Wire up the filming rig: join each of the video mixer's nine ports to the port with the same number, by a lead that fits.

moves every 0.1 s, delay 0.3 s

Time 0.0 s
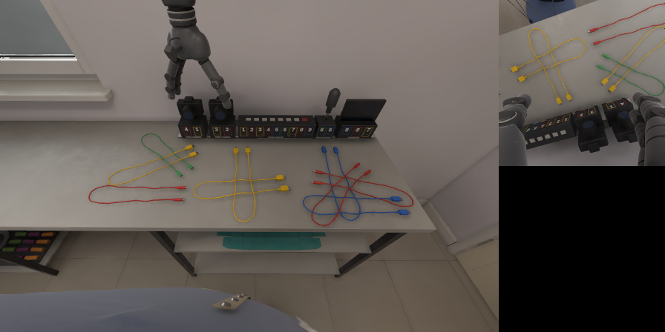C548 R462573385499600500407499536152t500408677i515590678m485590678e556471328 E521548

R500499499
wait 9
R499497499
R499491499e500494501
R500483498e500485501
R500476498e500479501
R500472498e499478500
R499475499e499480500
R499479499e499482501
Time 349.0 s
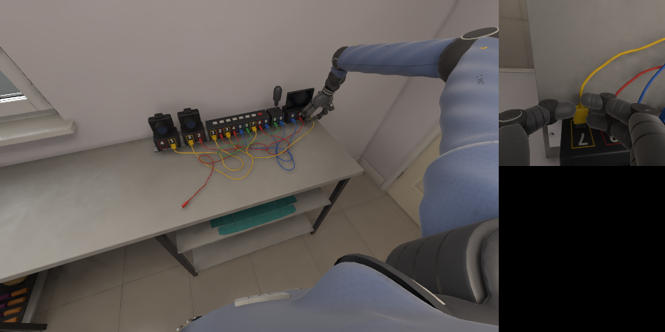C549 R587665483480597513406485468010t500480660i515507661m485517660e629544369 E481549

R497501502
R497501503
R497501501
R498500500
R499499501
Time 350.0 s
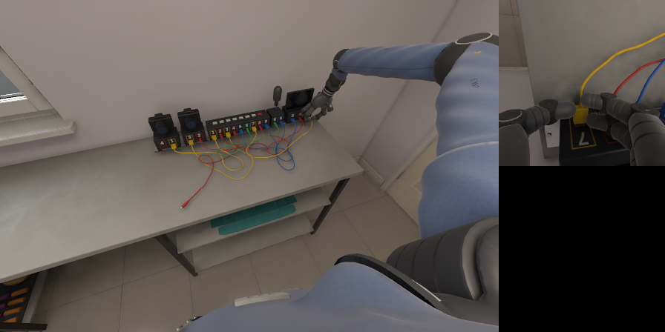C549 R586667485475596513407479469009t500480659i515507662m485517660e628547371 E481549

R499497501t500518489i500484490m500486493
Rt500523485i500480487m500481490
R499497502
Rt500523485
R498497502t500524484i500480486
R498498504m500480489
R497498506
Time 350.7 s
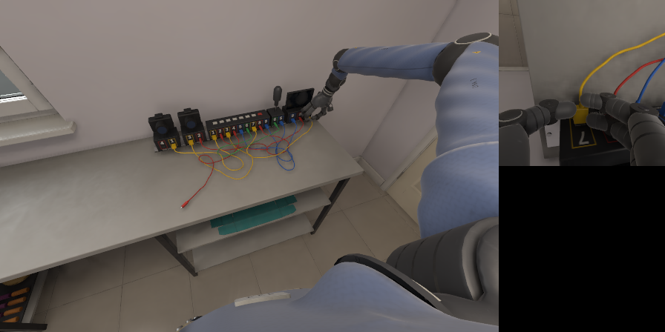C549 R586667486475596513407479469009t500481660i515507662m485517660e628546371 E481549

R496497507
R496497508
R497497506
hold
R497498504
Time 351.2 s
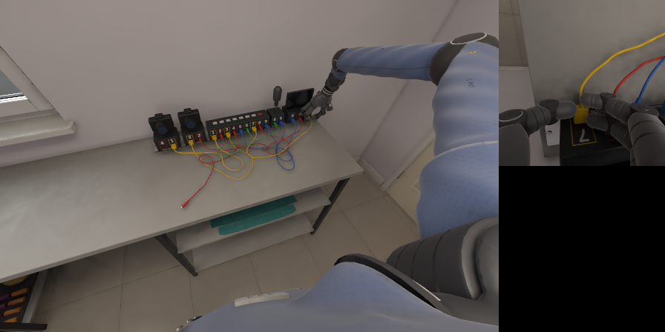C549 R585667487475596513407480469009t500481660i515507662m485517660e626547372 E481549

R498498502
R498498500
R499498499
hold
hold
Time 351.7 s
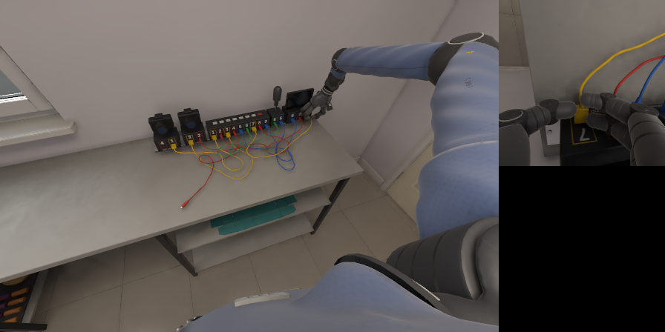C549 R586666487475596513407480469009t500481660i515507662m485517661e626547372 E481549

Rt500521486i500482488m500482490
Rt500512492i500495493m500490494
Rt500501498i500509498m500500499
Rt500497499i500514498m500503499
Rt500496500i500514500m500503500
Rt500496500i500509501m500503500
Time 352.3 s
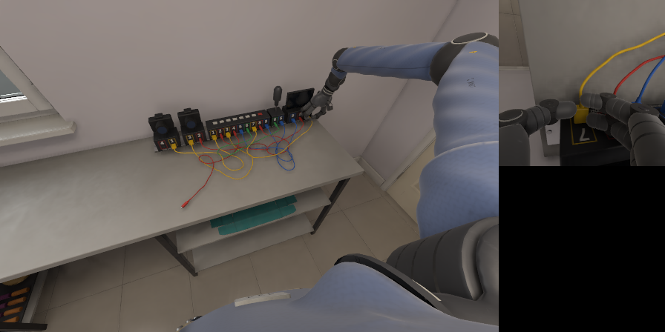C549 R586666487475596513407480469010t500481659i515509660m485518660e627547371 E481549

R499498498i500503500
Rt500500499
Rt500501500i500499500
hold
hold
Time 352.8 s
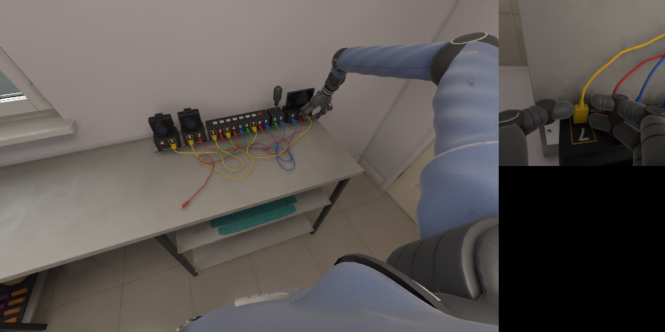C549 R586666487475596513407480469022t500477658i515521660m485521660e627547371 E481549

hold
R499495498
R500489496
R503481488e506492495
R507475475e521487485
R502476464500496500500e527488480
R486483457499489499500e519490485
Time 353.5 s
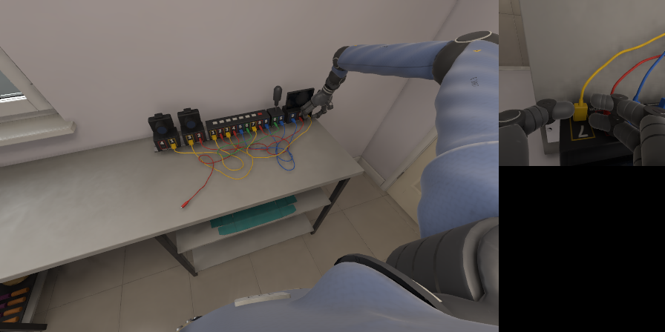C549 R586663485475596513407480469021t500478659i515521660m485521660e630544369 E481549

R470491457499484499500e508493493
R458496462499482498500
R455499464499482498500
R454499464499481498500
R455498463499481499500e490494507
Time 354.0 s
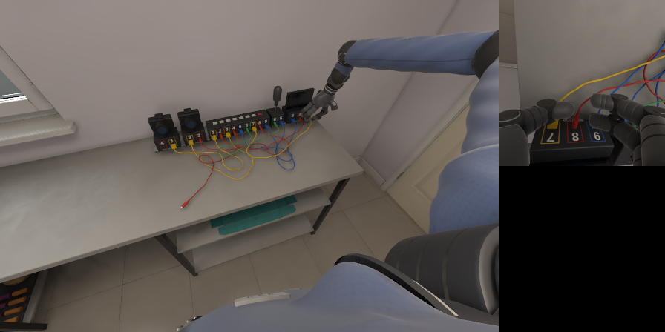C549 R576656465475596509415482451020t500478659i515521660m485521660e640538361 E481549

R454498463499482499500e486494510
R453498463499482498500e483494512
R454499464500482498500e483496512
R454499464500482499500e482496512
R455498465500482499500e482496512
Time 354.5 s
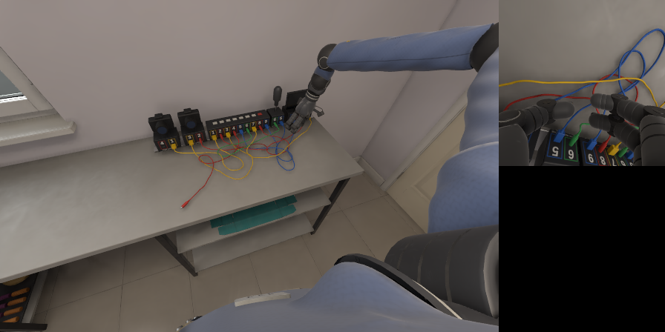C549 R550656444478597500437485423020t500478659i515521660m485521660e636534364 E481549

R456498465500482499500e479494513
R454498464500482499500
R454498464501482499500
R455498464501482499500
R455498464501482499500e468493516
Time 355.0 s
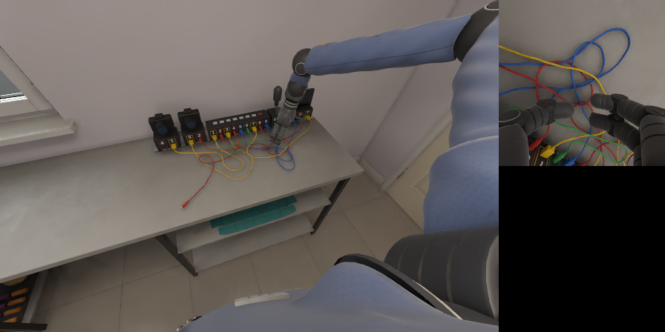C549 R526656425482598494466488407020t500478659i515521660m485521660e625530370 E481549

R455498464501482499500e466492516
R454498464501482499500e464494516
R454498464501482499500e465495515
R455498464501482500500e462496514
R455498464501482500500e459498514
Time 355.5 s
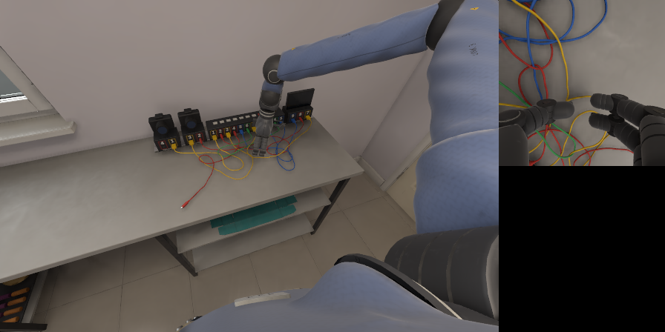C549 R505656408486599492495491401020t500478659i515521660m485521660e609526379 E481549

R455499464501482500500e458497513
R455499464501482500500e456496512
R455499464502482500500e454496510
R454498464502482500500
R454498463501482500500
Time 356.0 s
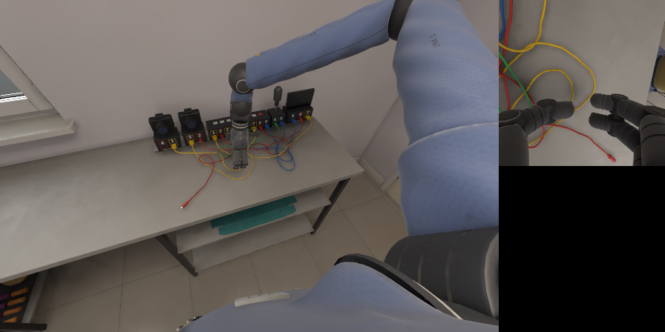C549 R481656389490599490528493404020t500478659i515521660m485521660e586523386 E481549

R455498464501483500500
R455499464502483501500e447497503
R455499463502482501500
R456503465502482501500
R458512466501482501500
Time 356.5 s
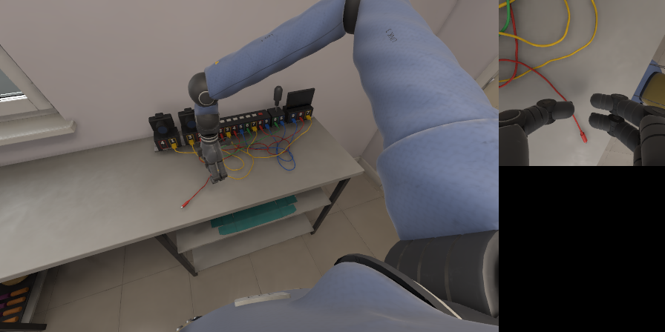C549 R457656370494599491558496419020t500478659i515521660m485521660e558520389 E481549

R464517471501484501500e453512498
R472521476501487501500e460513497
R482516484501491501500
R492507493
hold
